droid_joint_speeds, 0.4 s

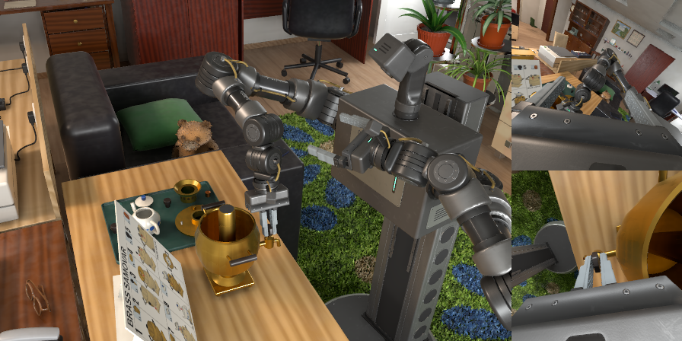R joints 113 23 -107 129 -57 5 -62, 414 -88 140, 5 25 -97, 98 -19 1, 14. L joints 98 51 -45 142 -39 -1 -32, 362 60 503, 25 -97 -7, -93 -26 28, 110. Torso joints 641. Base. Camera 1052 829 1094, -45 -70 -56, -84 54 1

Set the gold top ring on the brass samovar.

[0.05, 0.03, 0.03, 0.02, -0.01, 0.06, 0.02, 0.82, 0.00, 0.00, 0.00, 0.00, 0.00, 0.00, 0.00, 0.00, 0.000, 0.000, 0.000, 0.000]
